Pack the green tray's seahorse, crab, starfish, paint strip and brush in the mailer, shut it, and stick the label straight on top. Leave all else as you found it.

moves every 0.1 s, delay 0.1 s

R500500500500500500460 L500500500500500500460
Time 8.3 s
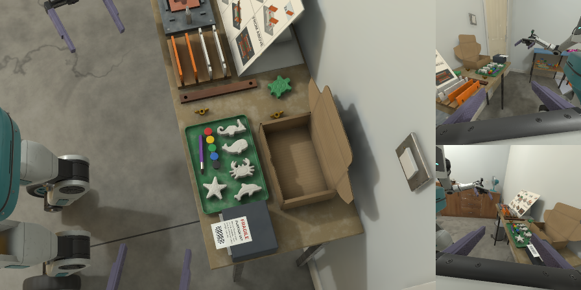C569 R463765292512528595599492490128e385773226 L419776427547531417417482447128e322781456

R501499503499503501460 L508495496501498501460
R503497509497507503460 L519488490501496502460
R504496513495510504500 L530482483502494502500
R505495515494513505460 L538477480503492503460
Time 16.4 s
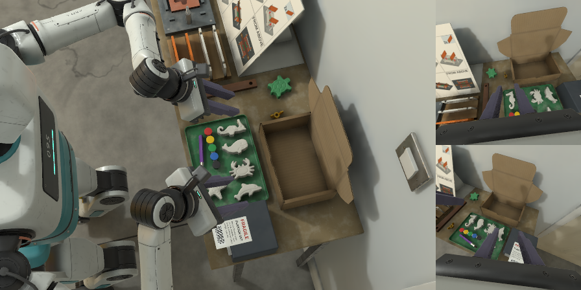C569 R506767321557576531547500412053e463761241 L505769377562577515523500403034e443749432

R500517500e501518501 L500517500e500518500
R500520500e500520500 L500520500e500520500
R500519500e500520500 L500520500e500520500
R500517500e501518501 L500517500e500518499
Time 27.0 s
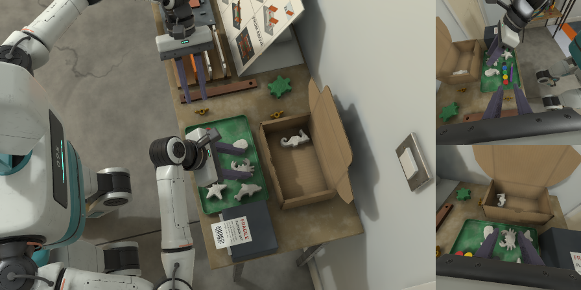C569 R513801350564576515522500402053e472769267 L482784388515578439403500476029e412764462

R500517500500499501495
R500510500
R500506500
R500503500500500500495
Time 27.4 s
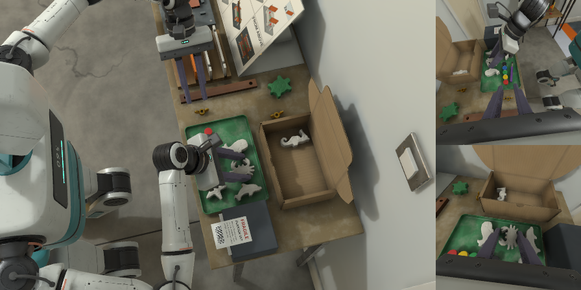C569 R513806350563576515523500403048e471771266 L482784388515578439403500476029e412763462

hold
R500502500500500500495
hold
R500502500500500500495
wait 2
R500489500
R500475499
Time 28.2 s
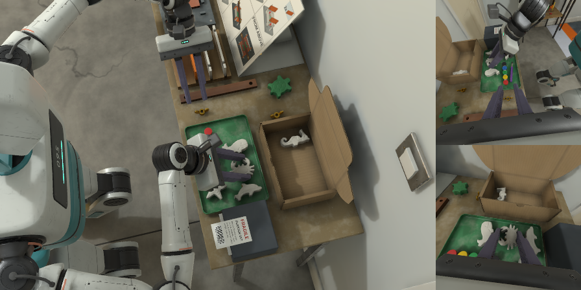C569 R513806349563576515523500403045e471770266 L482784388515578439403500476029e412764462

R501460499500501500500
R506455498500502500500
R521465495500503500500
R536480492500503500500
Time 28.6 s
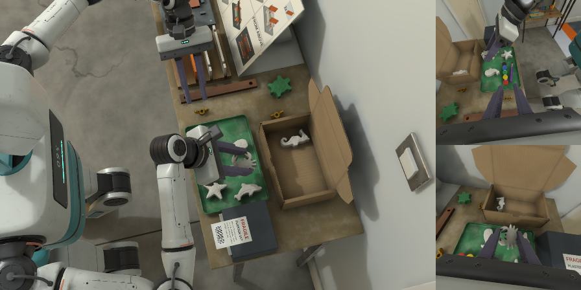C569 R515789349564576514521500402045e473762268 L482784388516578439403500476029e412763462

R546491489500503500500
R549497488500503500500
R550500488500502499500
R548501489500502498500
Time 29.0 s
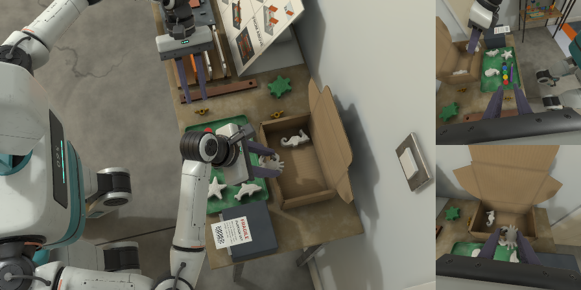C569 R535786344563577511516500401045e473759268 L482784388516578439403500476029e412763462

R541501490500502499500
R531501493500502499500
R517500496
hold
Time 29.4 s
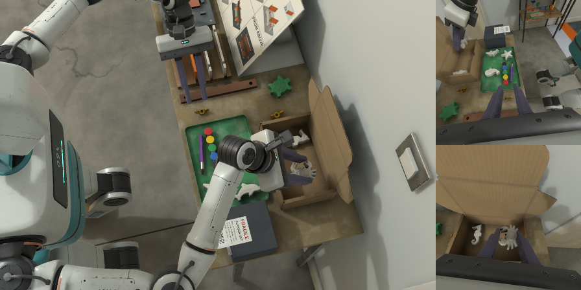C569 R550786340564576509513500401045e473757271 L482784388516578439403500476029e412763462

hold
R500501500
R500503500
R500512500
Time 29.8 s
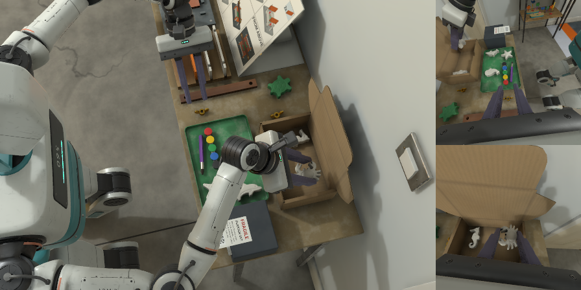C569 R551786340565576509513500401045e473758271 L482784388516578439403500476029e412763462

R499522500
R500530500
R500533501
R500531501
